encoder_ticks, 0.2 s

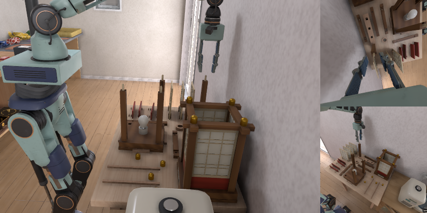R joints -26 58 -41 58 35 74 82, 673 87 309, 1 0 -100, -100 1 -1, 44. Torso joints 432. Base. Camera 473 -1001 601, 0 91 -41, 100 2 4
1750,2712,1582,2703,2448,2894,2980,44,432,0,0,2048

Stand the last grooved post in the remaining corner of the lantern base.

1755,2730,1592,2706,2453,2877,2977,44,432,0,0,2048
